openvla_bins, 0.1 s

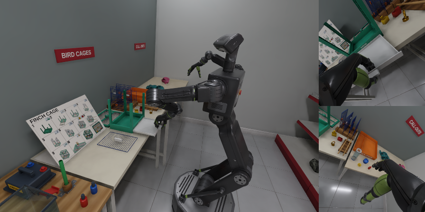R 332 -292 1524, -4 91 41, -84 -25 48, 96, tips 15 -12 123, 21 106 124, 4 106 125, -13 107 122, -28 104 102. L 6 166 1262, -14 90 42, 95 25 -21, 18, tips 15 -29 124, 24 -62 125, 6 -63 125, -10 -43 56, -22 -41 51. Base. Camera 691, 5 -91 -41

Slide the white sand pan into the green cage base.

128 128 128 128 128 128 255 128 128 128 128 128 128 128 128 128 128 128 128 128 128 128 120 127 130 128 128 128 9 128 128 128 128 128 128 128 128 128 128 128 128 128 128 128 128 128 128
